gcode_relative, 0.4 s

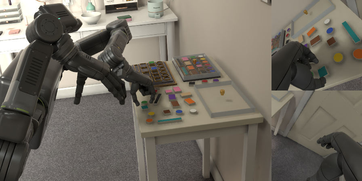R 368 -330 263, 0 0 -100, 100 0 0, 96, tips 15 -12 123, 21 106 124, 4 106 125, -13 107 122, -28 104 102. L 487 61 37, 2 1 -100, -98 -20 -2, 22, tips 15 -21 125, 15 -73 125, 6 -43 74, -10 -40 66, -21 -39 59. Base. Camera 478 -1168 684, -1 90 -44, 100 -2 -8

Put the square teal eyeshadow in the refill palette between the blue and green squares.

T2 G91 G1 X0.4 Y2.0 Z-1.0 A0.0 B0.0 C0.0 S22.8
